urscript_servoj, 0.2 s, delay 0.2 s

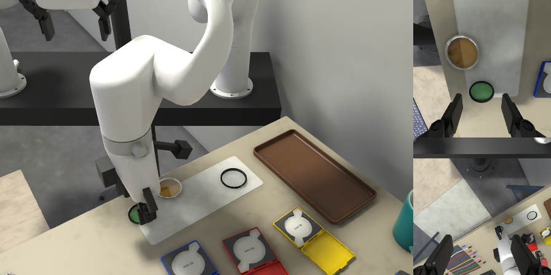R joints 42 2 6 94 0 83 -132, 390 33 287, 0 0 -100, 0 100 0, 89. L joints -22 32 49 107 -30 55 161, 570 136 46, 0 0 -100, 86 51 0, 64. Camera 1047 259 626, -74 0 -67, 0 100 0
servoj([0.7295, 0.0436, 0.1056, 1.6476, -0.0047, 1.4506, -2.3052]) # right
rq_move(0) # right
servoj([-0.3874, 0.5626, 0.8601, 1.8671, -0.5173, 0.9563, 2.8180]) # left
rq_move(72) # left

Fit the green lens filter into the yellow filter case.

servoj([-0.3733, 0.5804, 0.8389, 1.8815, -0.5358, 0.9255, 2.8310]) # left
